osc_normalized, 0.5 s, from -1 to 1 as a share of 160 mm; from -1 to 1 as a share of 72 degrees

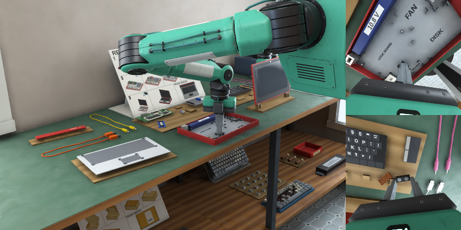R 631 -462 42, 0 0 -100, 36 -93 0, 39. L 408 102 22, -1 1 -100, -85 -53 0, 0. Base. Camera -520 1151 582, 70 -63 -34, -67 -74 -3

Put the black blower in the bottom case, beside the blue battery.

[-0.023, 0.483, 0.235, -0.007, 0.028, 0.152, 0.40, 0.285, 0.005, 0.280, -0.005, -0.001, -0.097, 1.00, 0.000, 0.000, 0.000]
